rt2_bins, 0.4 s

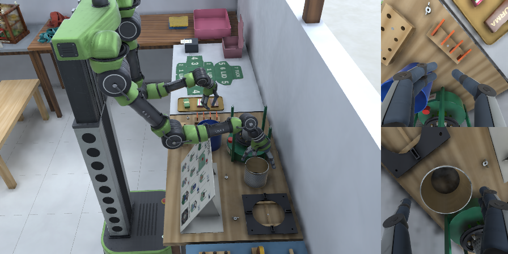R 670 -157 137, 0 0 -100, -88 47 0, 126, tips 0 -76 146, 12 74 147, -12 74 147. L 469 292 150, 0 0 -100, 79 61 -1, 28, tips 0 23 145, 12 -22 147, -12 -22 147. Base. Camera 355 -1271 1327, 0 76 -65, 100 -3 -4

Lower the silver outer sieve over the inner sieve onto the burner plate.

0 127 129 124 128 128 128 0 128 128 128 128 128 128 128 128 128 128 128 128 128 128 128 198 128 128 128 128 128 128 128 128 128 128 128 128
